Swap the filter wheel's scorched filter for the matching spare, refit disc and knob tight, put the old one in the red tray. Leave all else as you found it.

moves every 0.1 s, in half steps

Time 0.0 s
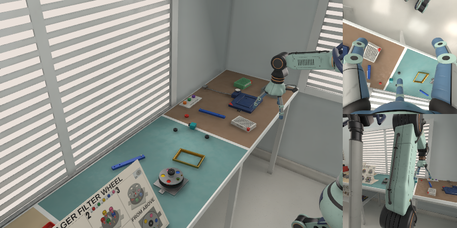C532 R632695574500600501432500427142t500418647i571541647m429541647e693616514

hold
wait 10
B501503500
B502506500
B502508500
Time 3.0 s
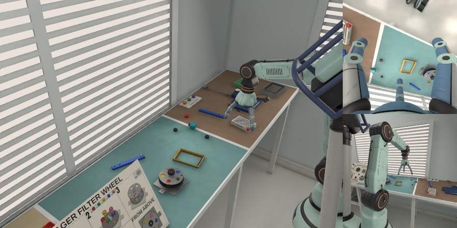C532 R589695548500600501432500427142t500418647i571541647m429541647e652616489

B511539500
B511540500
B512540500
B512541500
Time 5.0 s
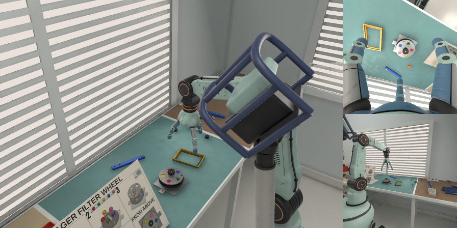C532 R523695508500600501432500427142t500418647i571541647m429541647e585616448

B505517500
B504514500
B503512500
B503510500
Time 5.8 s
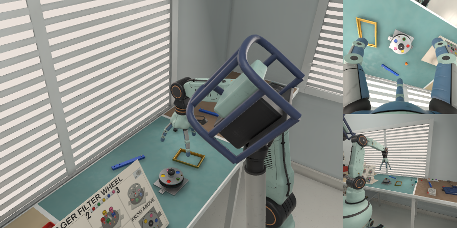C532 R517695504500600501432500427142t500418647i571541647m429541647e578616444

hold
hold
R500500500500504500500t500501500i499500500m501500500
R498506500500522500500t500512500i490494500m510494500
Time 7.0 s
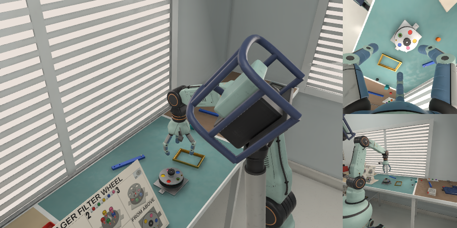C532 R514705505500600500416500554091t500441646i544526647m456526647e574617447

R490526501502604500500t500508500i490494496m510494496
R492526501502606498500t500509500i490494492m510494492
R492524501500604500500t500509500i488493487m512493487
R492526503500602500500t500510498i490494490m510494490
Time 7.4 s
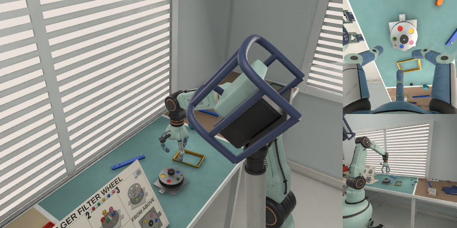C532 R511711505500600500479500598062t500452646i530517636m470517636e571618449

R492526503500604500500t500512492i496498494m504498494
R492526501500604500500t500512489i497498498m503498498
R492526501500604500500t500512489
R492526503502606498500t500510496i495497498m505497498
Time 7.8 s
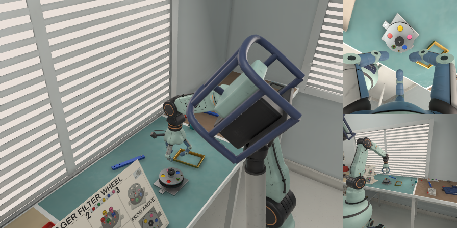C532 R510716505500600500553500585045t500468635i526515633m474515633e569619452

R492524503502604498500t500510499i484491491m516491491
R492526501500604500500t500497502i500501500m500501500
R492526501500602500500t500498498i504502502m496502502
R492526501502602500500i507504504m493504504
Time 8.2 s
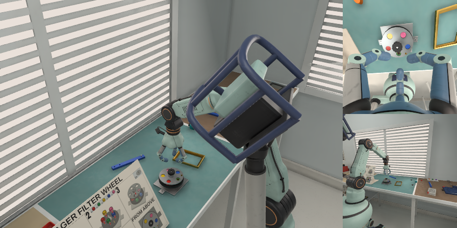C532 R508722506500600500597500523039t500470634i523513632m477513632e566621454

R492524501502596500500i504502502m496502502
R494518501500576500500t500501499
R496512501500550500500
R498506500500526500500
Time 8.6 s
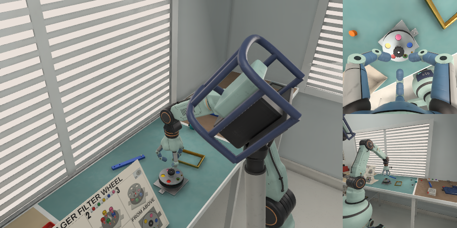C532 R506726506500600500597500474042t500471633i525514633m475514633e564622456

hold
R500500500
hold
R500502500500502500500
R498516498500510500500
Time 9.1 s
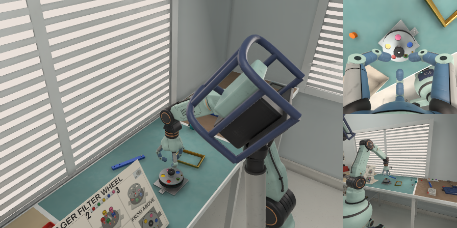C532 R506726506500600500596500471042t500471633i525514633m475514633e564622456

R499534496500520500500
R497544494500528500500
R497546494500530500500
R499542496500520500500
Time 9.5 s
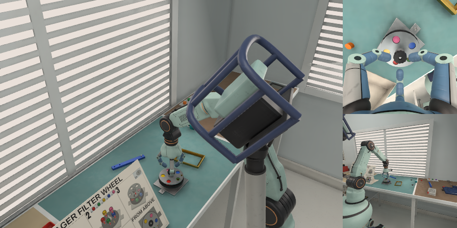C532 R506736505500600499588500453042t500471633i525514633m475514633e561624458

R500532498
R500526500
R500522500
R500514500
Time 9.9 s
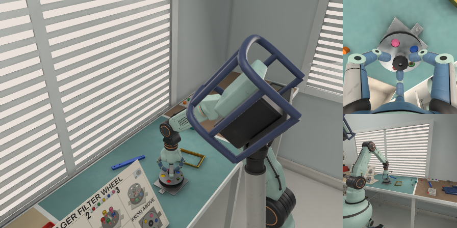C532 R506741505500600499588500452042t500471633i525514633m475514633e558626460

hold
hold
Rt500506500i495497500m505497500
hold
hold
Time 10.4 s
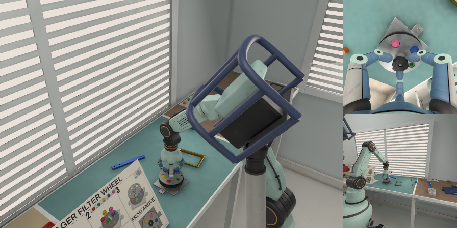C532 R506741505500600500588500452034t500475633i522513633m478513633e558626460

Rt500503500i495497500m505497500
Rt500503500i495497500m501500500
Ri500500499
Rt500501498i495497497m505497497
Rt500507495i487492491m515492491
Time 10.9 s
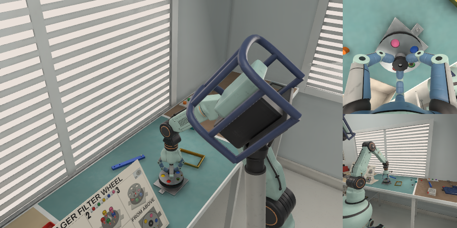C532 R506741505500600500588500452030t500478633i520511633m480512633e558626460

Rt500513491i479488484m521488484
Rt500514491i478488483m522488483
hold
hold
R500498502500478500500
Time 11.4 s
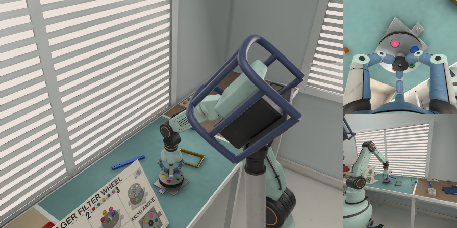C532 R506741504500600500588500452026t500480631i519510632m482510632e558626460

R500498502500454500500
R500498500500438500500
R500498500500422500500
R500498500500404500500t500511493i482487486m521493486
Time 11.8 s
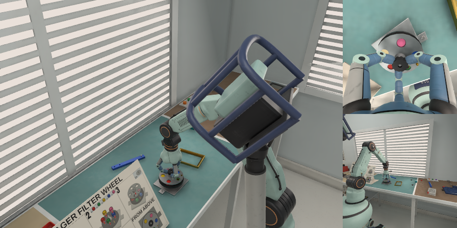C532 R506741505500600500599500486026t500480631i517512632m480508632e558626460

R500498500500388502500t500508495i486489490m518496490
R500498502500380502500t500509495i485489489m519495489
R500498502500380502500t500511494i483489487m520494487
R498498502500380500500t500513492i481488485m522492485
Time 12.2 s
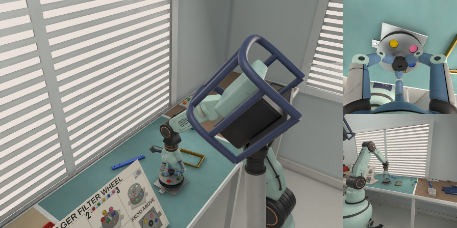C532 R506741504500600500569500572026t500479631i518510632m481509632e558626460

R498498502500382500500t500514492i480488484
R498498502498380500500m523492484
R498498502498382500500
R498498502500382502500
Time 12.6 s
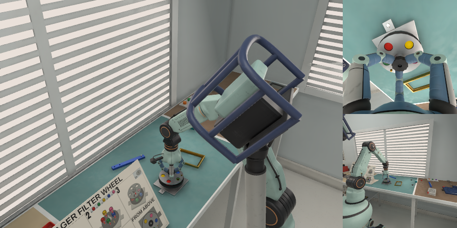C532 R506741504500600500488500599026t500479631i518510632m481509632e558626460

R498498502500380502500
R498498502500382500500
R498498502500380500500
R498498500498382500500
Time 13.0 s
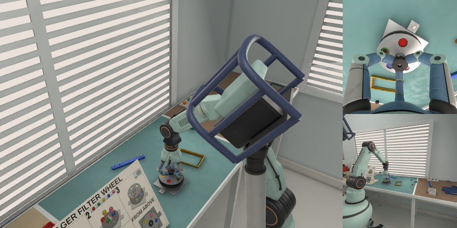C532 R506741505500600500422500562026t500479632i518510632m482509632e558626460

R498498500498380500500
R498498500500378500500
R498498500500380502500
R498496500500380502500
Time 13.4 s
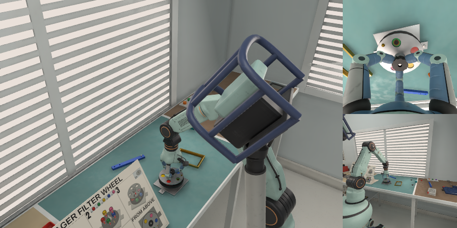C532 R506741505500600500402500478026t500479632i519509632m482509632e558626460

R498496500500380500500
R500496500500382500500
R500494500500380500500t500514491i478488483m521492485
R500494500500380500500
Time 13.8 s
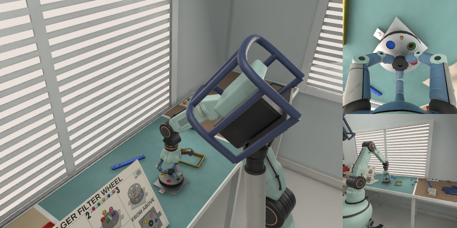C532 R506741505500600500467500406026t500479632i519510632m482510632e558626460

R500494500500380500500
R500494500498380502500
R500494500498390502500
R500494502500430500500
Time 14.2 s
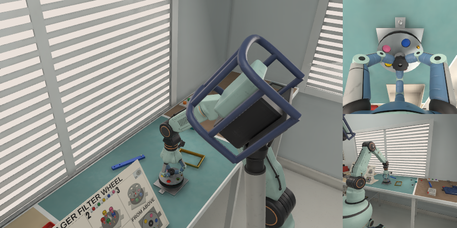C532 R506741504500600499551499414026t500479631i519510632m482510632e558626460

hold
R500494500500496500500
hold
hold
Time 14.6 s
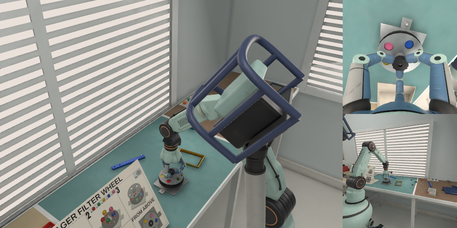C532 R506741504500600500560499420026t500479631i519510633m482510632e558626460

R500500500500500500500
hold
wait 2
R500496500t500511493i481490485m519492487
R500494502500502500500t500505498i491495495m509497496
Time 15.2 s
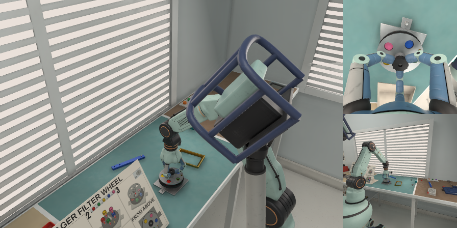C532 R506741504500600500560499420026t500479631i519510632m482510632e558626460

Rt500499500i500500501m500500501
R502496500500510500500t500497500i502501500m498501500
R502500500500552500500t500495499i503502499m497502499
R500502500502596500500t500495500i504503499m496502499
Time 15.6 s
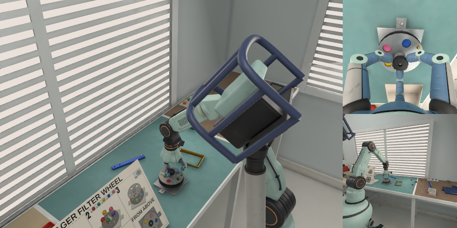C532 R506741505500600500536500407033t500475632i522512633m479512633e558626460

R500502500502616500500t500496500m496502499
R500500500500618500500t500499501i501501500
R500500500500618498500m499501500
R500500500500622498500
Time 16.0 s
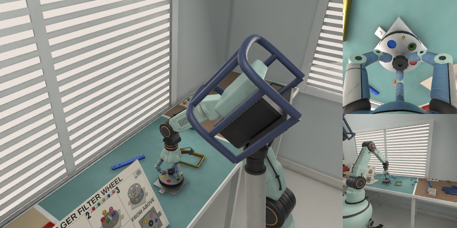C532 R506741505500600500451500413039t500473632i524513633m476514632e558626460

R500500500500622500500
R500500500500622500500
R500500500500620500500
R500500500500620500500
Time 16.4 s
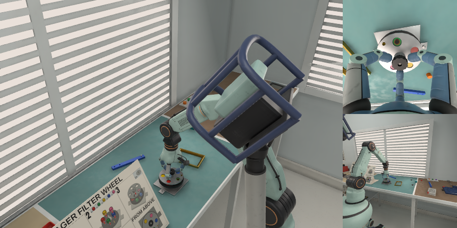C532 R506741505500600500404500473039t500473633i524513633m476514633e559626460

R500500500500620498500
R500500500500622498500
R500500500500620500500
R500500500500620500500
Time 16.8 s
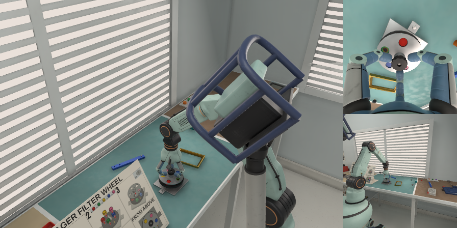C532 R506741505500600500419500559039t500473633i524513633m476514633e558626460

R500500500500620500500
R500500500500620500500
R500500500500620498500
R500500500500620498500
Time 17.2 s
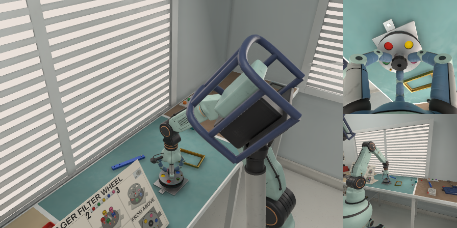C532 R506741505500600500507500600039t500473633i524513633m476514633e558626460

R500500500502620500500
R500500500502620500500
R500500500500618498500
R500500500500620498500
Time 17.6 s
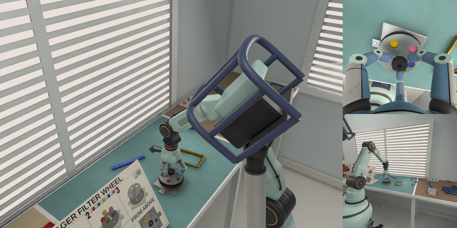C532 R506741505500600500575500566039t500473633i524513633m476514633e558626460

R500500500500622500500
R500500500502618500500t500505500i495498500m504497500
R500500500502618498500
R500500500500612498500i495497500m504497500
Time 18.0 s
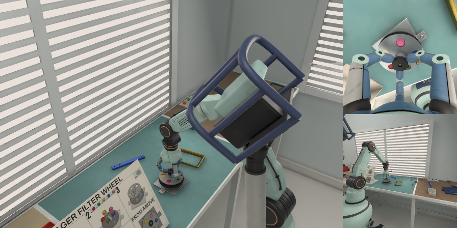C532 R506741505500600500596500473031t500477633i520512633m479512633e558626460

R500500500500570500500t500500501i495497500m505498500
R500500500500518500500t500499499i498499498m502499499
R500500500500454500500t500501498i495498496m505497497
R500500500500404500500t500505496i491496494m508495494
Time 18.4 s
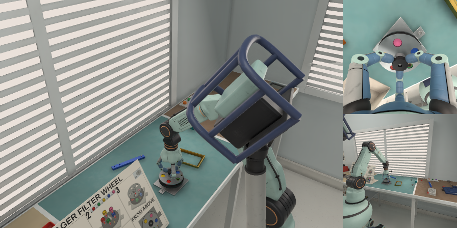C532 R506741505500600500594500467030t500477632i519511633m480511633e558626460

R500500500500382502500i491495494m509495494
R500500500500382502500m509496495
R500498500500380500500i492495495
R500498500500378500500i492496496
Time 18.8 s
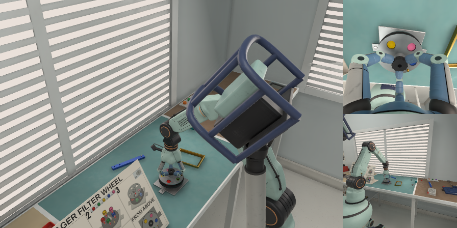C532 R506741505500600500585500552028t500478631i518510632m480510632e558626460

R500498500498380500500m509497496
R500498500498380500500
R500498500500378502500
R500498500500378502500
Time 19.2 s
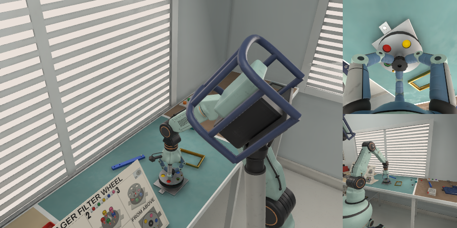C532 R506741505500600500501500600028t500478631i518510632m480510632e558626460

R500498500500380500500
R500498502498382500500
R500498502498382500500
R500498502500382502500
